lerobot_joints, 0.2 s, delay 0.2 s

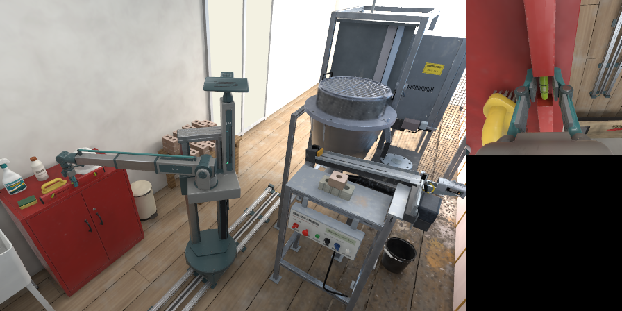R joints 105 91 252 252 0 -91 -59, -200 -931 926, 0 0 -100, 72 69 0, 22. Torso joints 644. Base. Camera 1447 -62 2127, -82 15 -55, 18 98 0
{"j1.pos": 105.1, "j2.pos": 91.2, "j3.pos": 252.3, "j4.pos": 252.3, "j5.pos": 0.1, "j6.pos": -91.4, "j7.pos": -58.7, "grip.pos": 23, "t1.pos": 643.7, "forward.pos": 0.0, "left.pos": 0.0, "turn_left.pos": 0.0}

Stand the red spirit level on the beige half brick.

{"j1.pos": 104.6, "j2.pos": 93.2, "j3.pos": 246.8, "j4.pos": 246.8, "j5.pos": 0.1, "j6.pos": -93.5, "j7.pos": -58.7, "grip.pos": 11, "t1.pos": 643.9, "forward.pos": -0.1, "left.pos": 0.1, "turn_left.pos": 0.0}
